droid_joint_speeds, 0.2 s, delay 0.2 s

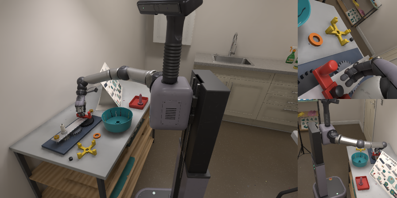R joints 87 46 72 50 -40 -75 -98, 555 -262 94, 0 0 -100, 1 100 0, 31, tips 13 18 104, 20 61 105, 5 62 105, -8 34 54. Torso joints 795. Base. Camera 136 623 688, 0 -88 -47, -100 -1 3

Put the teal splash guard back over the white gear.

[0.37, 0.90, -0.09, 1.43, -0.40, 0.62, 1.03, 0.36, 0.000, -0.010, 0.000, 0.000, 0.010, 0.000, 0.000, 0.010, 0.000, 0.000, 0.000, 0.000, -0.005, 0.000, 0.000, 0.00]
